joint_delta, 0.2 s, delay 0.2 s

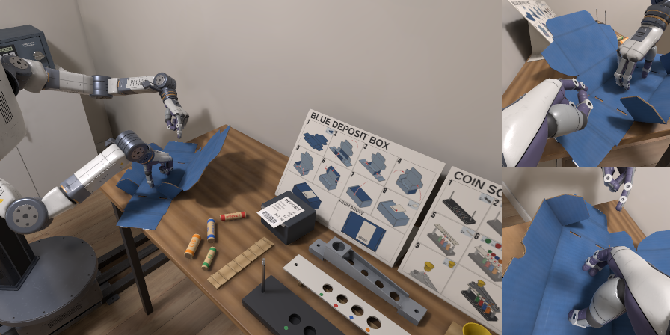R joints 51 12 -41 80 58 -79 -26, 601 6 798, 1 0 -100, 37 93 0, 65, tips 15 7 125, 24 87 125, 6 87 125, -10 40 66, -21 39 60. L joints 47 47 -37 81 101 -64 -16, 606 217 847, -16 -51 -85, -80 57 -19, 0, tips 33 -78 94, 29 -110 121, 5 -40 64, -10 -38 59, -22 -38 55. Torso joints 583. Base. Camera 962 -979 1553, -3 81 -58, 100 4 0

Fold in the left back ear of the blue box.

R498499498495500501497503t500499500i500500500m500504501r500500499l500500500 L568487449459480432933500t500500500i500500500m500500500r500500500l500500500 B500500500
